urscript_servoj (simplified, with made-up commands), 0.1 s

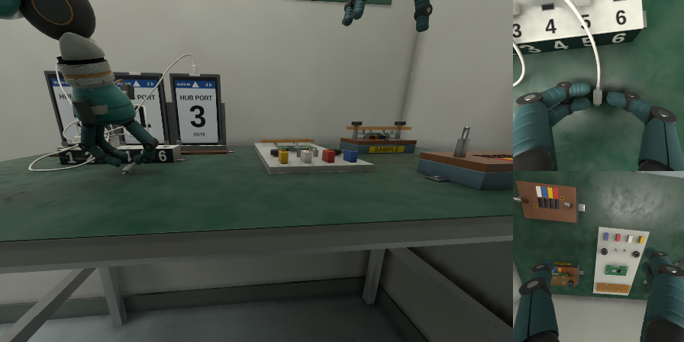R joints 159 85 -103 84 -63 108 122, 505 -339 272, 0 0 -100, 0 100 0, 126, tips 0 -75 146, 12 74 147, -12 74 147. L joints 124 65 -92 105 -100 65 -36, 599 133 18, 37 -8 -93, -30 -95 -4, 21, tips 0 20 130, 12 -19 131, -12 -18 130. Torso joints 332. Base. Camera 179 -22 101, 94 -23 -26, -24 -97 0
right: servoj([2.7827, 1.4774, -1.7933, 1.4734, -1.1002, 1.8853, 2.1305])
right: rq_move(0)
right: set_thumb([0.000, -0.075, 0.146])
right: set_index([0.012, 0.074, 0.147])
right: set_middle([-0.012, 0.074, 0.147])
left: servoj([2.1626, 1.1366, -1.6011, 1.8391, -1.7480, 1.1299, -0.6239])
left: rq_move(212)
left: set_thumb([0.000, 0.020, 0.130])
left: set_index([0.012, -0.019, 0.131])
left: set_middle([-0.012, -0.018, 0.130])
set_torso([0.332])
set_base([0.000, 0.000, 0.0000])

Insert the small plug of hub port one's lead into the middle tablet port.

left: servoj([2.1463, 1.1248, -1.6050, 1.8232, -1.7638, 1.1167, -0.6240])
left: rq_move(213)
left: set_middle([-0.012, -0.019, 0.131])
set_base([0.000, 0.000, 0.0001])
